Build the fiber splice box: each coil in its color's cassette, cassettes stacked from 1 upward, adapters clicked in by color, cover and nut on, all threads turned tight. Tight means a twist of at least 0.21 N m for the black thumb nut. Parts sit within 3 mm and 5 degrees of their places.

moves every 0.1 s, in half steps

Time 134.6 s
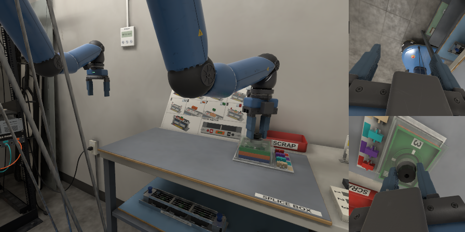C511 R570545396500600500404500474037e508496347 L402523486500600500594500467094e390488411

R500498498500398500500
R500498500500398500500
R500498500500398500500
R500498500500398500500
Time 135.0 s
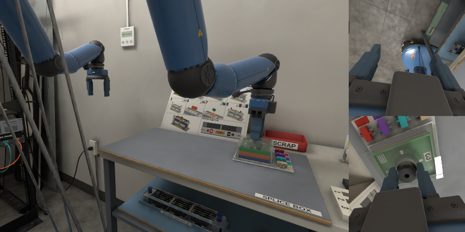C511 R570545396500600500450500413037e508496346 L402523486500600500594500467094e390488411

R500500500500398500500
R500500500500398500500
R500500500500398500500
R500498500500398500500
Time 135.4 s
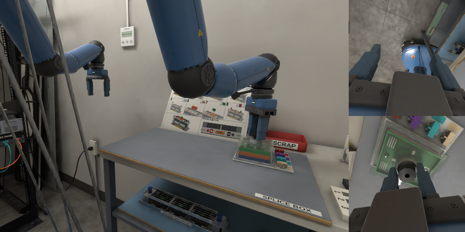C511 R570545396500600500527500404037e508496346 L402523486500600500594500467094e390488411

R500498498498398500500
R500498498498398500500
R500500500500398500500
R500500500500398500500
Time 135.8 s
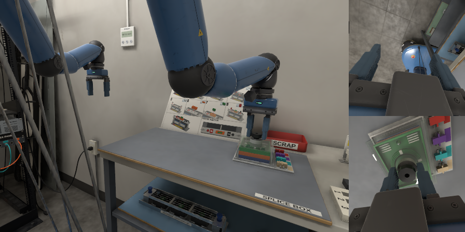C511 R570545396500600500587500451037e508496347 L402523486500600500594500467094e390488411

R498500500500398500500
R498498500500398500500
R500498500500398500500
R500498500500398500500
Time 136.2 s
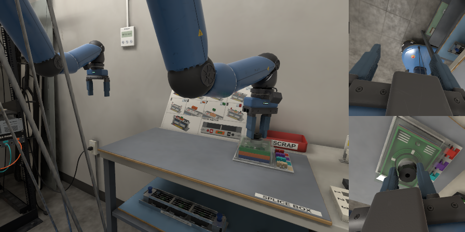C511 R570545396500600500596500527037e508496346 L402523486500600500594500467094e390488411

R500500500500398500500
R500500500500398500500
R500498500500398500500
R500498500500398500500
